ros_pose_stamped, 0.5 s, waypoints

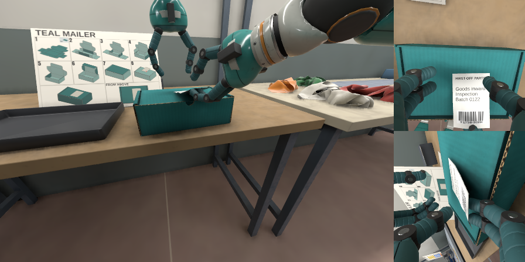R 518 -1 916, 63 65 -43, -43 -17 -88, 19, tips 0 -18 145, 12 17 147, -12 19 146. L 612 65 943, 9 -2 -100, 31 -95 5, 64, tips 0 41 146, 12 -39 147, -12 -40 147. Base. Head 0 28. Camera 190 0 963, 88 0 -47, 0 -100 0
right_pose: {position: {x: 0.5176, y: -0.0007, z: 0.9156}, orientation: {x: -0.749, y: 0.394, z: -0.152, w: 0.511}}
right_gripper: {position: 0.0187}
right_thumb: {thumb_x: 0.0000, thumb_y: -0.0178, thumb_z: 0.1453}
right_index: {index_x: 0.0115, index_y: 0.0169, index_z: 0.1471}
right_middle: {middle_x: -0.0115, middle_y: 0.0190, middle_z: 0.1464}
left_pose: {position: {x: 0.6123, y: 0.0652, z: 0.9429}, orientation: {x: 0.986, y: 0.157, z: 0.043, w: 0.018}}
left_gripper: {position: 0.0639}
left_thumb: {thumb_x: 0.0000, thumb_y: 0.0414, thumb_z: 0.1460}
left_index: {index_x: 0.0115, index_y: -0.0395, index_z: 0.1468}
left_middle: {middle_x: -0.0115, middle_y: -0.0398, middle_z: 0.1466}
base: {forward: 0.0000, left: 0.0000, turn_left: 0.000}
head: {pan: 0.000, tilt: 0.490}

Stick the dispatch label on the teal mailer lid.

right_pose: {position: {x: 0.5422, y: 0.0074, z: 0.9178}, orientation: {x: -0.749, y: 0.394, z: -0.151, w: 0.511}}
right_gripper: {position: 0.0190}
right_thumb: {thumb_x: 0.0000, thumb_y: -0.0176, thumb_z: 0.1452}
right_index: {index_x: 0.0115, index_y: 0.0168, index_z: 0.1472}
right_middle: {middle_x: -0.0115, middle_y: 0.0193, middle_z: 0.1465}
left_pose: {position: {x: 0.5994, y: 0.1063, z: 0.9374}, orientation: {x: 0.983, y: 0.159, z: 0.067, w: 0.067}}
left_gripper: {position: 0.0855}
left_thumb: {thumb_x: 0.0000, thumb_y: 0.0543, thumb_z: 0.1460}
left_index: {index_x: 0.0115, index_y: -0.0531, index_z: 0.1469}
left_middle: {middle_x: -0.0115, middle_y: -0.0531, middle_z: 0.1467}
base: {forward: 0.0000, left: -0.0001, turn_left: 0.000}
